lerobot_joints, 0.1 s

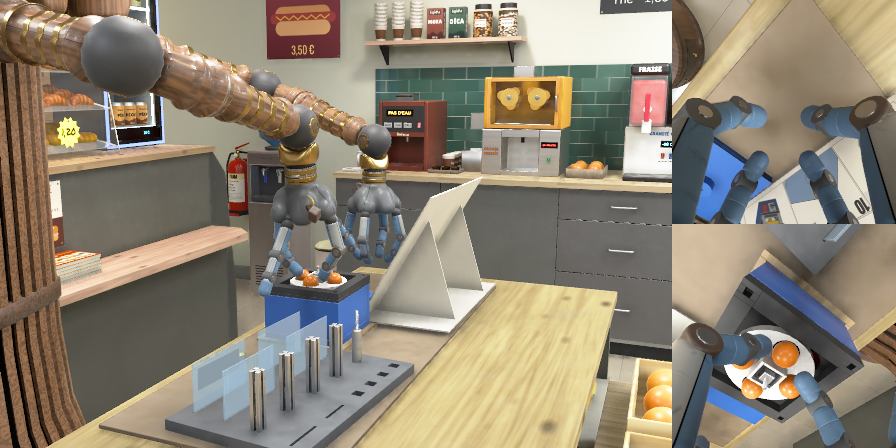R joints 39 82 -108 107 76 -68 -84, 636 -87 146, 5 13 -99, -91 41 0, 39, tips 0 -30 177, 143 0 160, 0 29 177, -143 0 160. L joints 51 77 -106 86 77 -74 -66, 721 331 87, 0 0 -100, 27 96 -1, 54, tips 0 36 179, 37 0 179, 0 -37 179, -36 0 179. Torso joints 514. Base. Camera 890 -1460 493, -14 97 -18, 99 14 -1
{"right_j1.pos": 38.9, "right_j2.pos": 82.4, "right_j3.pos": -107.6, "right_j4.pos": 107.4, "right_j5.pos": 76.2, "right_j6.pos": -67.6, "right_j7.pos": -84.2, "right_grip.pos": 20, "right_thumb_x.pos": 0.0, "right_thumb_y.pos": -29.9, "right_thumb_z.pos": 177.2, "right_index_x.pos": 143.5, "right_index_y.pos": -0.1, "right_index_z.pos": 159.9, "right_middle_x.pos": 0.2, "right_middle_y.pos": 28.6, "right_middle_z.pos": 176.8, "right_ring_x.pos": -143.0, "right_ring_y.pos": 0.1, "right_ring_z.pos": 160.1, "left_j1.pos": 50.6, "left_j2.pos": 76.7, "left_j3.pos": -105.8, "left_j4.pos": 86.2, "left_j5.pos": 77.3, "left_j6.pos": -73.5, "left_j7.pos": -66.4, "left_grip.pos": 27, "left_thumb_x.pos": 0.0, "left_thumb_y.pos": 36.3, "left_thumb_z.pos": 178.7, "left_index_x.pos": 36.5, "left_index_y.pos": 0.0, "left_index_z.pos": 178.8, "left_middle_x.pos": 0.0, "left_middle_y.pos": -36.9, "left_middle_z.pos": 178.7, "left_ring_x.pos": -36.3, "left_ring_y.pos": 0.2, "left_ring_z.pos": 178.6, "t1.pos": 514.2, "forward.pos": 0.0, "left.pos": 0.0, "turn_left.pos": 0.0}

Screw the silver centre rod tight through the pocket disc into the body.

{"right_j1.pos": 39.3, "right_j2.pos": 83.7, "right_j3.pos": -106.8, "right_j4.pos": 106.9, "right_j5.pos": 78.2, "right_j6.pos": -68.5, "right_j7.pos": -88.7, "right_grip.pos": 16, "right_thumb_x.pos": 0.0, "right_thumb_y.pos": -32.9, "right_thumb_z.pos": 178.2, "right_index_x.pos": 145.5, "right_index_y.pos": -0.1, "right_index_z.pos": 157.9, "right_middle_x.pos": 0.2, "right_middle_y.pos": 31.6, "right_middle_z.pos": 177.8, "right_ring_x.pos": -146.0, "right_ring_y.pos": 0.1, "right_ring_z.pos": 157.1, "left_j1.pos": 50.6, "left_j2.pos": 76.7, "left_j3.pos": -105.8, "left_j4.pos": 86.3, "left_j5.pos": 77.3, "left_j6.pos": -73.5, "left_j7.pos": -66.3, "left_grip.pos": 28, "left_thumb_x.pos": 0.0, "left_thumb_y.pos": 37.1, "left_thumb_z.pos": 179.1, "left_index_x.pos": 37.2, "left_index_y.pos": 0.1, "left_index_z.pos": 178.1, "left_middle_x.pos": 0.0, "left_middle_y.pos": -36.4, "left_middle_z.pos": 178.5, "left_ring_x.pos": -36.4, "left_ring_y.pos": 0.3, "left_ring_z.pos": 178.4, "t1.pos": 514.2, "forward.pos": 0.2, "left.pos": 0.0, "turn_left.pos": 0.0}
